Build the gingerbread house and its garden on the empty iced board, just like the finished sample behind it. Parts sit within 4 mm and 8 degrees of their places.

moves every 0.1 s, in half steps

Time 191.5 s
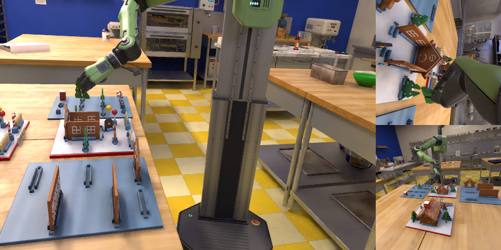C522 R411584522433569528466506406000t516536624i517552625m506545562r490543556e444506592

R526480440502464500500
R526480440502464500500
R525480444502464502500
R523480445502464502500
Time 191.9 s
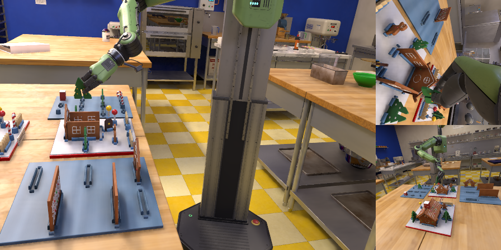C522 R416579508428568511492508401000t516536624i517552625m506545562r490543556e444505590

R520482449500464502500
R519484453500466502500
R518486463500472502500
R512490472498478502500
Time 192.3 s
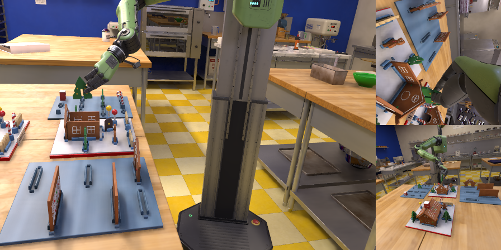C522 R420576498426567493517508402000t516536624i517552626m506545562r490543556e443503588

R507494483498486500500
hold
hold
R500500500
hold
